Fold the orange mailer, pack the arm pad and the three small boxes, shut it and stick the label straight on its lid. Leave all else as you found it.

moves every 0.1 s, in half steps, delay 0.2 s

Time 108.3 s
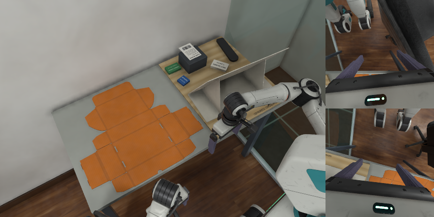C555 R551743375500600500421500438128e620694398 L494744304500600500421500439128e468709242

hold
R500496500 L500496500
R500488500e500488500 L500488500e500488500
R500478500e500476500 L500478500e500476500
R500468500e500468500 L500468500e502468499
R500460500e500460500 L500460500e500460500
R500450500e499454498 L500452500e500456503
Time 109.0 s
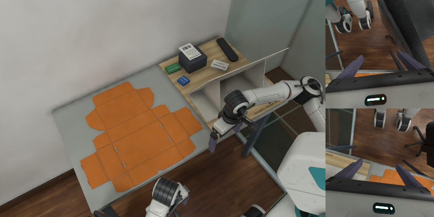C555 R551738375500600500421500438128e620689398 L494739304500600500421500439128e468705242

R500452500e499458498 L500452500e500460503
R500458500e499462498 L500458500e501462502
R500468500e500466500 L500466500e500466500
R500470500e500468500 L500470500e500468500
R500468500e500468500 L500468500e500468500
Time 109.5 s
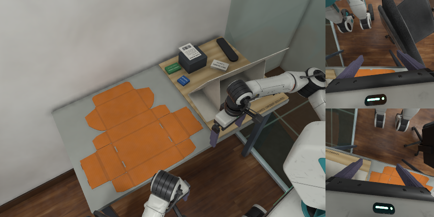C555 R551726375500600500421500438128e620678397 L494727304500600500421500439128e468693242

R500468500e500468500 L500468500e500468500
R500468500e500468500 L500468500e500468500
R500470500e500470500 L500470500e500468500
R500472500e500472500 L500472500e500470500
R500472500e500472500 L500472500e500472500
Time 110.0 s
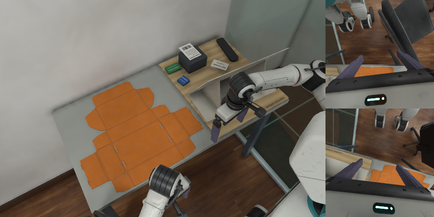C555 R551717375500600500421500438128e620669397 L494718304500600500421500439128e468684242

R500472500e500472500 L500472500e500472500
R500472500e500472500 L500472500e500472500
R500474500e500472500 L500474500e500474500
R500470500e500472500 L500472500e500472500
R500472500e500472500 L500472500e500472500
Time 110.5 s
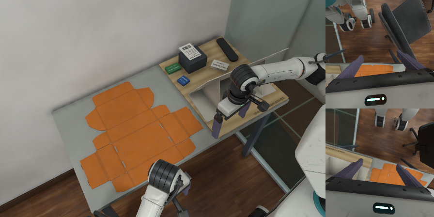C555 R551710375500600500421500438128e620661397 L494710304500600500421500439128e468677242

R500472500e500472500 L500472500e500472500
R500474500e501472502 L500474500e500472500
R500468500e501466502 L500468500e500466500
R500462500e500462500 L500460500e500460500
R500462500e500464500 L500462500e500462500
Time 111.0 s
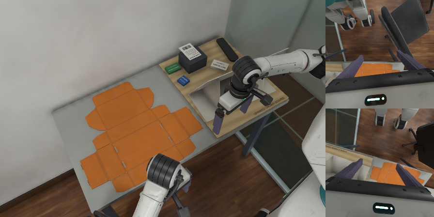C555 R551701375500600500421500438128e620652397 L494702304500600500421500439128e468668242

R500468500e500466500 L500468500e500466497
R500476500e501470502 L500478500e501468494
R500488500e501482502 L500488500
hold
hold
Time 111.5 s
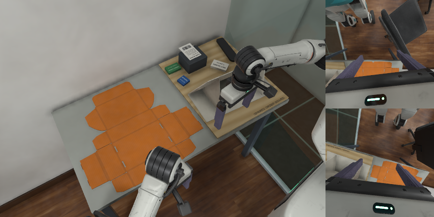C555 R551694375500600500421500438128e620644398 L494694304500600500421500439128e468659242

hold
hold
hold
B503500501
B511500502
B523500505
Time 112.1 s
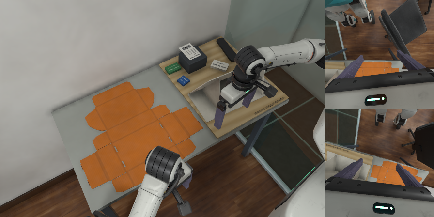C555 R551694375500600500421500438128e620644398 L493694304500600500421500438128e468659242

B535500508
B545500510
B553501511
B558501512
B562501514
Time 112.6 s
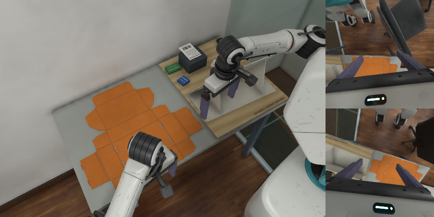C555 R535694389500600500423500436128e603644414 L480694317500600500423500436128e456659254

B563501514
B561501513
B556500512
B550500511
B542501510
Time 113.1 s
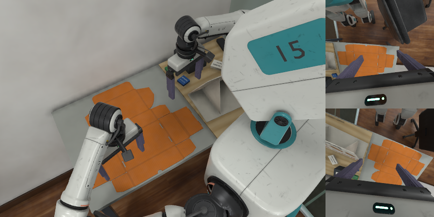C555 R507694412500600500427500432128e575644441 L456695337500600500426500432128e436659273

B533501508
B521500505
B509500502
hold
hold
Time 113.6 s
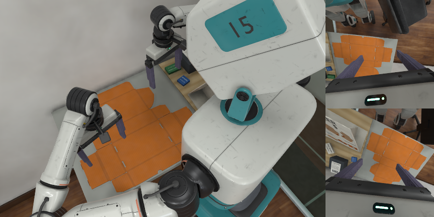C555 R494694422500600500428500430128e560644452 L444695346500600500428500430128e426659281

hold
hold
hold
hold
hold
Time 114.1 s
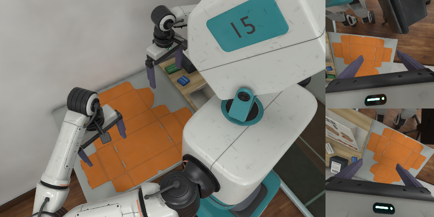C555 R494694422500600500428500430128e561644452 L445694346500600500428500430128e426659280

E489513
E471535
E455554
E453556
E467538
hold
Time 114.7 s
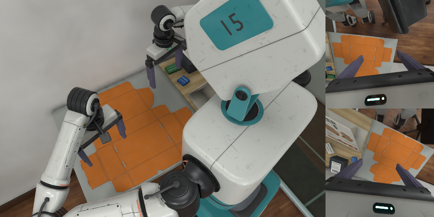C555 R494694422500600500428500430128e561644452 L445694346500600500428500430128e426659280

hold
hold
hold
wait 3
R497508497501502501500
R490524490504504502500e496500498
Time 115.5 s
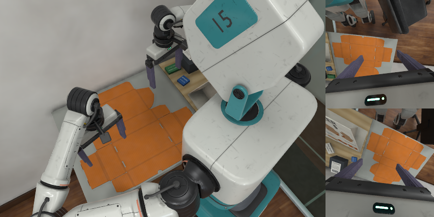C555 R494694422500600500428500430128e561644452 L445694346500600500428500430128e426659280

R486544480507508502500e486496494
R483564470510512505500e482496492
R483582458510512507500e476498489
R492596450508512509500e475498488
R503606445504512510500e474500486
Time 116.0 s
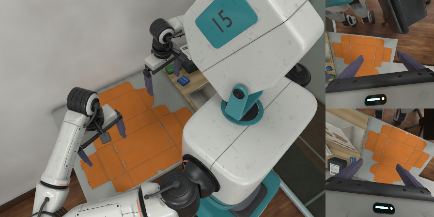C555 R491706416498600506423502436128e556644450 L445694346500600500428500430128e426659280

R519612438500510508500e478494488
R537612435496510507500e475496485
R553602437491508503500e476500487
R565588441489508500500e479496487
R572574448487508495500e481496485
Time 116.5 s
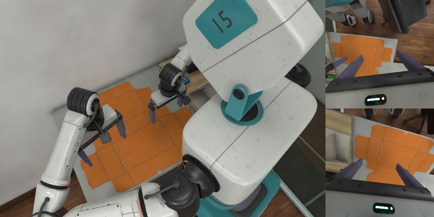C555 R496736400492599508417498444128e549643446 L445694346500600500428500430128e426659281

R568558458487506493500e486498491
R555540468489506494500e489500491
R539524480493504496500e494496497
R519510491
hold
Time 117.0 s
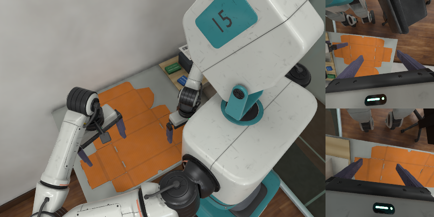C555 R514753388496600499413496450128e545642443 L445694346500600500428500430128e426659281

hold
hold
hold
L503502500500500497500
L511506500500498494500
L521510502499498490500
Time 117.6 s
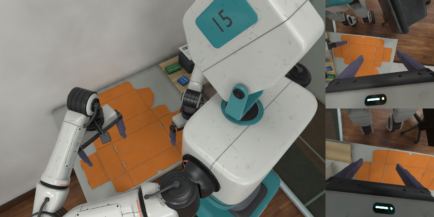C555 R515753387497600498413496450128e545642443 L445695346501600500428501430128e426659280

L532512502499498484500
L544514500499496476500
L554516499498492469500
L564514501497490465500
L574510502496488460500e503510489
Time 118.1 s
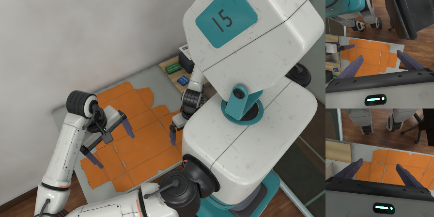C555 R515753387497600498413496450128e545642443 L455698346519598499432513427128e426662279

L582504503493484455500e505510487
L589492504492480447500e506516486
L592482507489476442500e508518482
L589468510485472437500
L584454517479468434500
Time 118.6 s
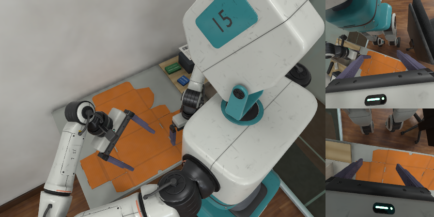C555 R515753387497600498413496450128e545642443 L479698347561579500457533416128e428666276

L574440526475464430500
L557428537470460427500
L535422552463456422500
L508422567456452421500e512512475
L478426581449448419500e512508472
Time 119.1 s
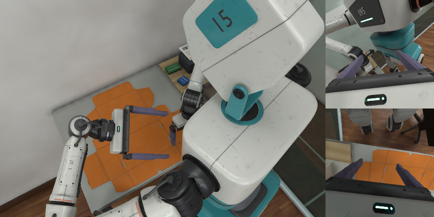C555 R515753387497600498413496450128e545642443 L497680356596525516512519402128e431673270

L446440597442446415500e512510475
L415466608433444412500
L386498613425444409500
L369534606421446404500
L366568594419450406500e506500489
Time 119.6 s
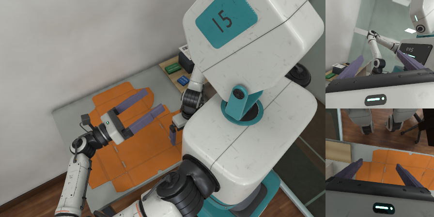C555 R515753387497600498413496450128e545642443 L479668383572476565540438433128e434675264

L375596577421454410500e502496493
L388614556425456414500e502498496
L407624535429458416500e500498500
L426628518432460419500
L443628501436460423500
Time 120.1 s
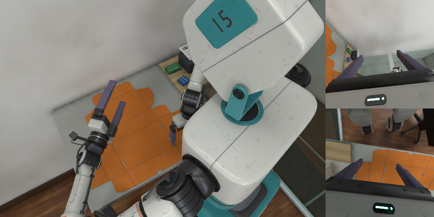C555 R515753387497600498413496450128e545642443 L446695402520500598476403505128e435675263

L458622485439460429500
L473614471440460433500e491490511
L481604460442460439500e488484514
L489594450445458447500e491490514
L499584441448458453500e491488514
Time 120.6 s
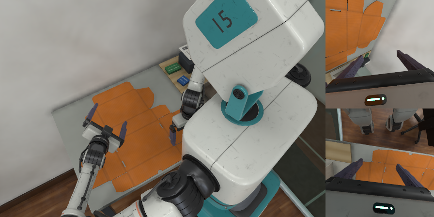C555 R515753387497600498413496450128e545642443 L435728397500550587415454527128e433673266

L506572434449458457500e491490514
L508562429452460463500e492492515
L511554424453460467500e493490513
L511542424456462473500e493488513
L512532425458464479500e493490513
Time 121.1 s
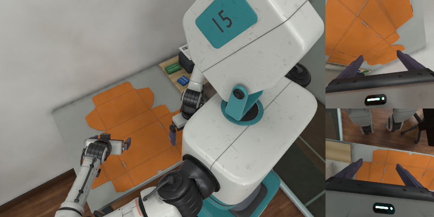C555 R515753387497600498413496450128e545642443 L437747378499584554400499499128e431671269

L514524427461468482500e494492511
L512516431465470486500e494488511
L512510437466474490500
L510506444471478492500
L507502449476480495500
